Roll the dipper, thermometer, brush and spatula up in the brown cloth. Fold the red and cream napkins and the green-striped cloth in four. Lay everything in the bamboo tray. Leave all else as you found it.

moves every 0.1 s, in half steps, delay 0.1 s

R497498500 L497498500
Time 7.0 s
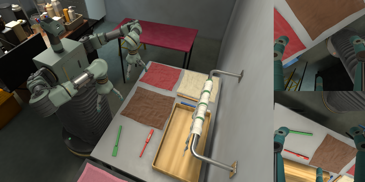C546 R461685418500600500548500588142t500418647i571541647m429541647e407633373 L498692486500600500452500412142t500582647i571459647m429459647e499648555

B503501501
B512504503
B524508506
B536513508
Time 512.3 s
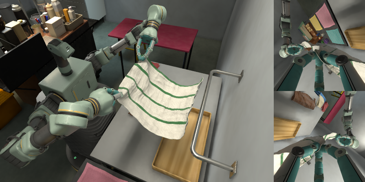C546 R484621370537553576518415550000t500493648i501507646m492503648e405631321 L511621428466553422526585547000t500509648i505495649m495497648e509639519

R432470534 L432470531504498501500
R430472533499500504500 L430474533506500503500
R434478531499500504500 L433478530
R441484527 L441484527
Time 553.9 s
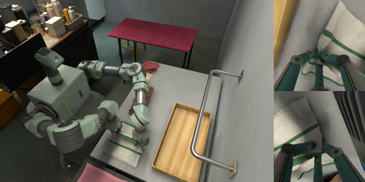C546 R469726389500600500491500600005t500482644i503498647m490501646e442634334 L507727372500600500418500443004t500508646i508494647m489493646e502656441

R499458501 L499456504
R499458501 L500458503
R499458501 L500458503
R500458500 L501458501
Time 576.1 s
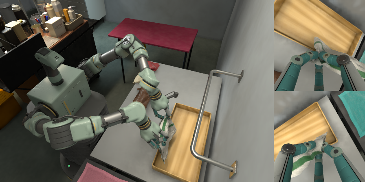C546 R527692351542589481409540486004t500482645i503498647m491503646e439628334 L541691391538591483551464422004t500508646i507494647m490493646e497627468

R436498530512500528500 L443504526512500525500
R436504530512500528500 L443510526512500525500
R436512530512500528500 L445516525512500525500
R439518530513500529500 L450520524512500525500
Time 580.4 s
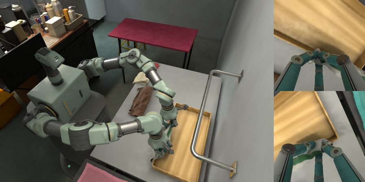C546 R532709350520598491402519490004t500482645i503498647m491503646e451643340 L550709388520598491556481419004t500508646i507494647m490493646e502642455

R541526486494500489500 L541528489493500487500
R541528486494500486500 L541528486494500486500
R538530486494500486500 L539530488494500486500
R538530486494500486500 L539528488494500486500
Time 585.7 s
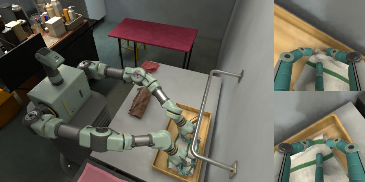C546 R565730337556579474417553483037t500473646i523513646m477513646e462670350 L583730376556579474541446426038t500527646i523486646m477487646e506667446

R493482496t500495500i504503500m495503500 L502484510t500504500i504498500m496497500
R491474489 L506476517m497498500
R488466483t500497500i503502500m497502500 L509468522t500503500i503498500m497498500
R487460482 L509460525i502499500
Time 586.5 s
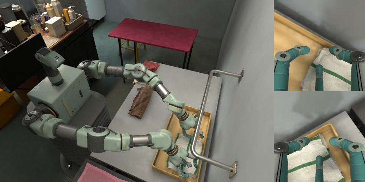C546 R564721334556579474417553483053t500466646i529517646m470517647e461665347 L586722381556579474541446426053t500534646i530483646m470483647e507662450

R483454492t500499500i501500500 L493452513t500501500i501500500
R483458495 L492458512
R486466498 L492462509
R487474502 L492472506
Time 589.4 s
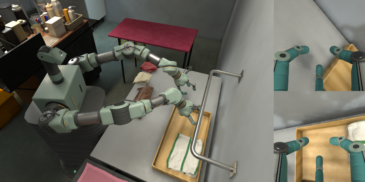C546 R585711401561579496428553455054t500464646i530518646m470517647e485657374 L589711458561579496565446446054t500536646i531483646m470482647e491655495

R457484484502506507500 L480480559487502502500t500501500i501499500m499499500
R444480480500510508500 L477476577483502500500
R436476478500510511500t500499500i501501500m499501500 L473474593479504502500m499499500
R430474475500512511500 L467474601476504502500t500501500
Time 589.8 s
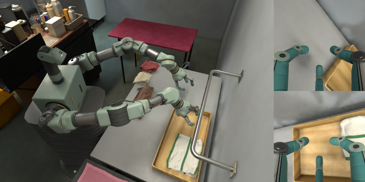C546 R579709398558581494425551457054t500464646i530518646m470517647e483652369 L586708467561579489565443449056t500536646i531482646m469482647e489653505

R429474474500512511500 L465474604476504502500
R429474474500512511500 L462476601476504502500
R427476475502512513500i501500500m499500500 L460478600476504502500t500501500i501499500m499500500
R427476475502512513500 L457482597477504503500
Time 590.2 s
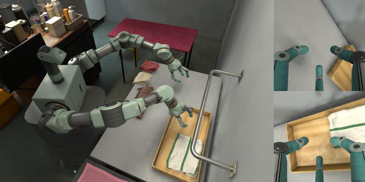C546 R568705394553584490420546462057t500464646i531518646m469518647e479643362 L581705483560577478564437456057t500537646i532482647m468482647e483654524

R427478478502512513500 L456484596477504503500t500501500i502499500m499499500
R427478478502512513500 L453486593477504503500t500501500m499499500
R427480478502512513500t500499500m499501500 L451488592476504502500
R427482481502512513500 L450490588476504502500
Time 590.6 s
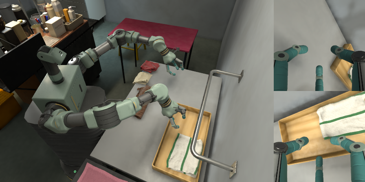C546 R556702391546588488414541468057t500464646i532518646m468518647e474636356 L575702498558575467564433463060t500538647i533481647m467481647e474657540

R427482481502512513500 L447492585477504501500t500501500m499499500
R427484484502512513500 L444494582480504501500
R427486484502512513500t500499500i501501500 L441498582484504499500t500501500i501499500m499499500
R427488486502510513500 L437500581489504497500t500501500m499500500
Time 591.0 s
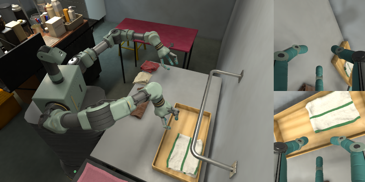C546 R545700388540591486410535475059t500463646i532518646m467519647e469631351 L566702512557570457564429470062t500539647i533481647m466480647e465662552

R427490486502508513500t500499500m499500500 L436502582491504495500t500501500i502499500m499500500
R426490488502504513500t500499500i501501500 L431504581494504492500t500501500
R426492488503500514500t500499500i501501500m499501500 L430506582496502493500t500502500m498499500
R426492488506496514500m499501500 L427508583496502493500t500501500
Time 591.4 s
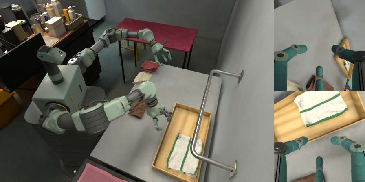C546 R534698386533593485407530479061t500462646i533519646m467519647e465627347 L556702525558566452561426472064t500540646i535480646m466480647e454667562

R426492488506494514500 L426510581494502494500
R425492489506492514500 L424512580494504494500
R423492491505492515500t500499500i501500500m499500500 L421512577494504494500t500501500i501499500
R425492492505492515500e472488474 L420516576496504493500
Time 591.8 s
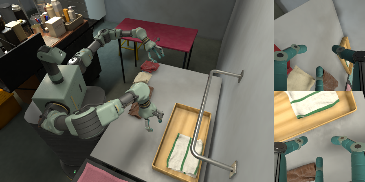C546 R522698384526596489406523476062t500461646i534520646m466520647e460625341 L545704538560563450558423473066t500541646i535480646m464479647e441671570

R425494492505494515500t500498500i502501500m499501500 L420516573496502493500t500502500i502499500m499499500
R425494495506494514500m499501500 L421518569496502493500
R423494494506494514500m499501500 L422520564494502494500m498499500
R424494496506494514500 L424522557493502493500
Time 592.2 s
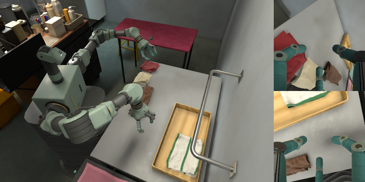C546 R510697384519598492405516473065t500459646i535520646m465520647e455623336 L533707550561559447555420475068t500542646i537479646m464479647e427675575

R424494496505494515500t500499500i501501500m499501500 L424524552493502493500
R422496498505494515500 L425532547494502492500
R422496498505492515500t500498500i501501500m498501500 L426540546497502492500t500501500
R422496501505492515500 L429554543497502492500
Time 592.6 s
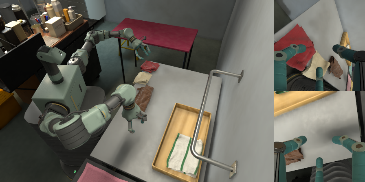C546 R498696383511599496405509470067t500459646i536521646m464521647e451622331 L521712559563554444551417477070t500543646i537479646m463478647e416678577

R425496501506494514500t500499500 L432562540497500492500
R431498500505494513500 L437566534497500492500e456514500
R439498500503496511500i501500500 L446560528e465514500
R452498501503496508500 L457548520497500494500
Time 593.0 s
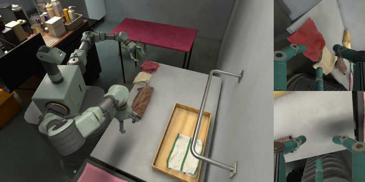C546 R486696384504600499406503467069t500457646i536521646m463521647e447623326 L510722565565550443547415478070t500543646i537479646m463478647e406679578

R463498501502496507500 L468534514
R477498501502498504500 L479520508
L489508503
hold
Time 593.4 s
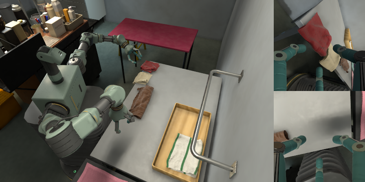C546 R480696384500600499406500465069t500457646i537521646m463521647e445623325 L505728568566548443545413479070t500543646i537479646m463478647e402681578

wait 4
R500498497 L500496497
R501500499 L501496496
hold
hold
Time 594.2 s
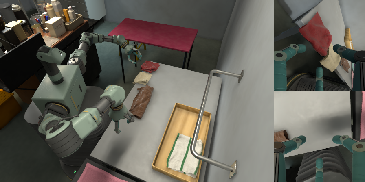C546 R480696384500600500406500465069t500457646i537521646m463521647e445623325 L505728568566548443546413479070t500543646i537479646m463478647e402681578

hold
hold
L499504499
L499512499
L499524499
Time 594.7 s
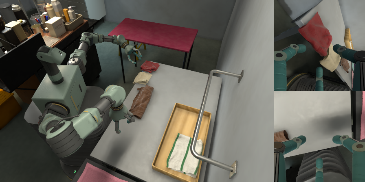C546 R480696384500600500406500465069t500457646i537521646m463521647e446623325 L506729568566548443546413479070t500543646i537479646m463478647e402681578

L497530497i499500500m501501500
L497538497t500499500i500500501m501500500
L497542494i499500500
L500542494t500496499i495503499m505503499
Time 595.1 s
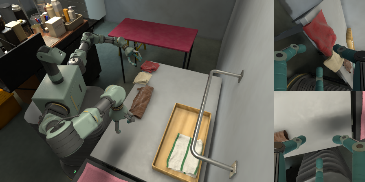C546 R480696384500600500406500465069t500457646i537521646m463521647e446623325 L506734568566548443546413480070t500543646i537479647m463479647e404681578

L504538493t500499500i500501500m500501500
L517530485i501500500
L529524478i502499501m499499501
L540514472m500499500
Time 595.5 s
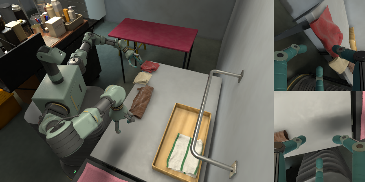C546 R480696384500600500406500465069t500457646i537521646m463521647e446623325 L507740566566548443545413480067t500542646i536480647m464480647e407682578

L545508471
L543500475
L538498478
L528496485
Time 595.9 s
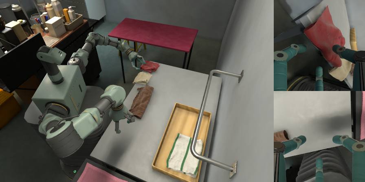C546 R480696384500600500406500465069t500457646i537521646m463521647e446623325 L514743562566549443546413479067t500542646i536479647m465479647e414681577

L519496488
L510496493
hold
hold
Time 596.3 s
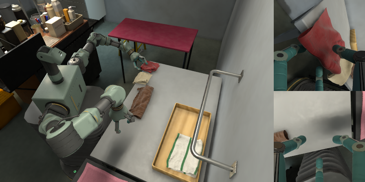C546 R480696384500600500406500465069t500457646i537521646m463521647e446623325 L518743561566548443546413479067t500542646i536479647m465479646e418681577

hold
Li499501499
Lt500496499i494503498m505503499
L499494499t500497500i497502499m503502500
Li496502500m503502500
Lt500493499i491505498m509505498
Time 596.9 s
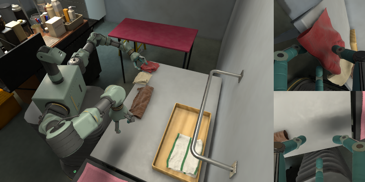C546 R480696384500600500406500465069t500457646i537521646m463521647e446623325 L518743560566548443546413479061t500539646i533481646m467481646e418681577

Lt500498500i498501500m502502500
Lt500494499i493504498m508505498
L499494499t500500501i500500501m500500501
Lt500496499i495503499m505503499
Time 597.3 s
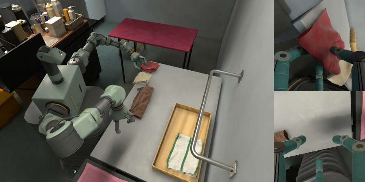C546 R480696384500600500406500465069t500457646i537521646m463521647e446623325 L518742560566548443546413479051t500535646i528484645m472484645e418681577

L500492497t500501501i502499502m498499502
Lt500496499i496502499m504502499
L500492497t500499501i500500501m500500501
L499492499t500497501i497502501m503502501
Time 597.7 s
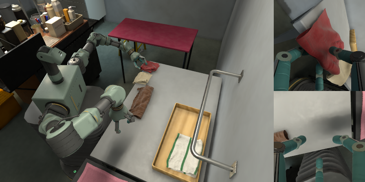C546 R480696384500600500406500465069t500457646i537521646m463521647e446623325 L518742560566548443546413480047t500533646i526485646m474485646e418681577

L499492499t500497501m502501501
L499490499t500496501i497502501m503502501
L500490497t500495500i496502500m504502500
L500490497t500495500i495502500m505503500
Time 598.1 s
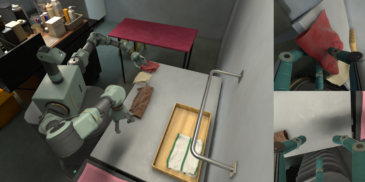C546 R480696384500600500406500465069t500457646i537521646m463521647e446623325 L518741560566548443546413479040t500529647i524487647m477487647e418681577

L500490497t500494500i495503500m505503500
L499490499t500494500i496503500m505503500
L499488499t500494500i495503500m505503500
Lt500494500i495503500m505503500
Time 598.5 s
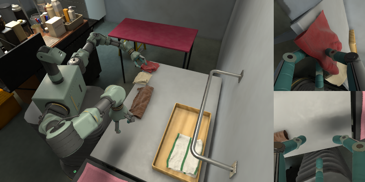C546 R480696384500600500406500465069t500457646i537521646m463521647e446623325 L518740560566548443546413479027t500523647i518489647m482490647e418681577

L500490497t500494500i495502500m505503500
L500490497t500494500i495503500m505503500
L500490497t500494500i495503500m505503500
Lt500496499i496503498m505503498
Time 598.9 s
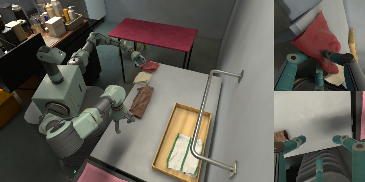C546 R480696384500600500406500465069t500457646i537521646m463521647e446623325 L518739560566548443546413479014t500515647i513492647m487493647e417681577

Lt500492496i489506494m511506494
L497494497t500488494i485509491m516509491
Li486508492
Lt500488494i487508492m513508492
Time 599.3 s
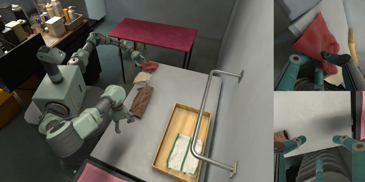C546 R480696384500600500406500465069t500457646i537521646m463521647e446623325 L519739560566548443546413479002t500511646i507495645m494496645e417681577

L500494497
Lm512509491
hold
hold
hold
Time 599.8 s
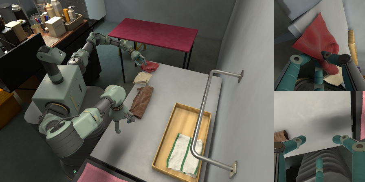C546 R480696384500600500406500465069t500457646i537521646m463521647e446623325 L519738560566548443546413479001t500511646i507496645m495496645e417681577

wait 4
L500488497501500501500
L500480497503500503500
L504468496504500507500
L507458496506500511500
L511448494507500515500
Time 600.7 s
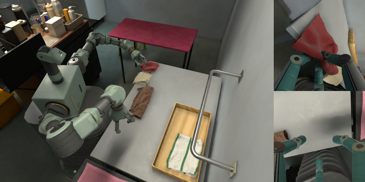C546 R480696384500600500406500465069t500457646i537521646m463521647e446623325 L519736560565550443547414478001t500511646i507496645m495496645e417681577

L515438495508500518500
L520432494509498520500
L522428494509494522500
L528426494509490522500
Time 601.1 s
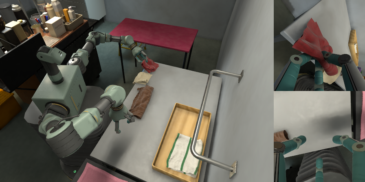C546 R480696384500600500406500465069t500457646i537521646m463521647e446623325 L521728559560558445554420475001t500511646i507496645m495496645e418679577

L531424494509486522500
L534426496509486522500e549468486
L532430498509484522500e553460484
L527438501509484522500
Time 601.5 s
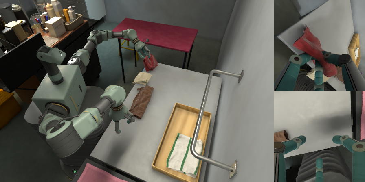C546 R480696384500600500406500465069t500457646i537521646m463521647e446623325 L526717559556568452565429475001t500511646i507496645m495496645e423676576

L521448504508482521500
L514458508505476515500
L509468511502468513500
L506474514500462508500
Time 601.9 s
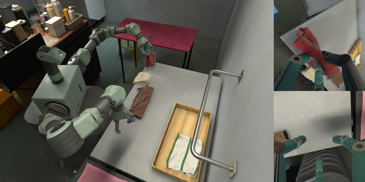C546 R480697384500600499406500465069t500457646i537521646m463521647e446623325 L530709560552576460576438479000t500511646i507496645m495496645e430670574

L506474514499460507500
L506476514499460507500
L507476515499458507500
L506478517499458507500
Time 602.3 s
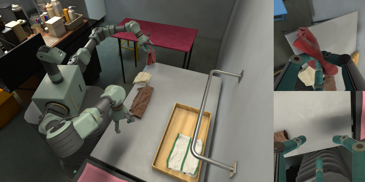C546 R480696384500600499406500465069t500457646i537521646m463521647e446623325 L532706563555578471581442496000t500511646i507496645m496496645e429669574

L508480518499458507500
L508480518499458507500
L509482520499458507500
L509484520499458507500
